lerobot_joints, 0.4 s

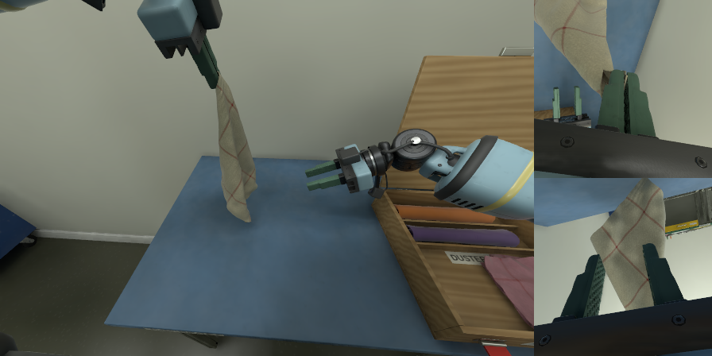R joints 112 46 -85 95 -42 48 117, 544 -75 151, 0 90 -44, -100 -1 0, 38. L joints 150 31 -82 91 98 -95 -27, 543 128 371, 43 -11 -90, 90 4 43, 2. Torso joints 380. Base. Head 5 42. Camera 207 7 449, 74 6 -67, 9 -100 0
{"right_j1.pos": 112.1, "right_j2.pos": 46.4, "right_j3.pos": -84.9, "right_j4.pos": 95.2, "right_j5.pos": -41.8, "right_j6.pos": 48.3, "right_j7.pos": 117.0, "right_grip.pos": 34, "left_j1.pos": 150.0, "left_j2.pos": 31.3, "left_j3.pos": -81.8, "left_j4.pos": 91.4, "left_j5.pos": 98.1, "left_j6.pos": -95.2, "left_j7.pos": -26.6, "left_grip.pos": 2, "t1.pos": 379.6, "forward.pos": 0.0, "left.pos": 0.0, "turn_left.pos": 0.0, "pan.pos": 4.9, "tilt.pos": 41.9}

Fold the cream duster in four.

{"right_j1.pos": 112.1, "right_j2.pos": 46.4, "right_j3.pos": -84.9, "right_j4.pos": 95.2, "right_j5.pos": -41.8, "right_j6.pos": 48.3, "right_j7.pos": 117.0, "right_grip.pos": 34, "left_j1.pos": 150.0, "left_j2.pos": 30.8, "left_j3.pos": -81.7, "left_j4.pos": 90.9, "left_j5.pos": 98.3, "left_j6.pos": -95.1, "left_j7.pos": -15.9, "left_grip.pos": 0, "t1.pos": 379.6, "forward.pos": 0.0, "left.pos": 0.0, "turn_left.pos": 0.0, "pan.pos": 4.8, "tilt.pos": 41.9}
